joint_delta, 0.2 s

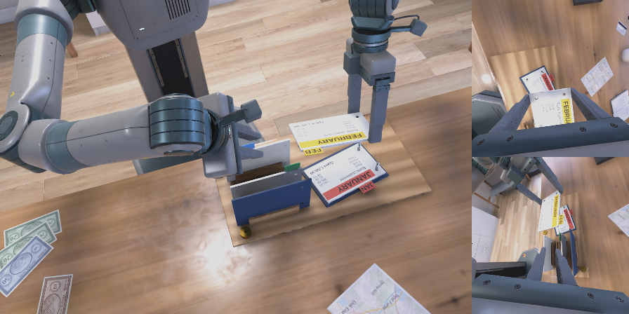R joints 86 19 -65 75 111 -94 -4, 634 17 249, -27 51 -82, 84 -29 -46, 24. L joints 81 50 -65 109 -100 94 131, 646 265 184, 29 -12 -95, 92 -24 32, 104. Torso joints 589. Base. Camera 1074 -149 868, -57 16 -81, 41 90 -11

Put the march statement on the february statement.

R497533480605421529481500 L492479475440512547545490 B500500500
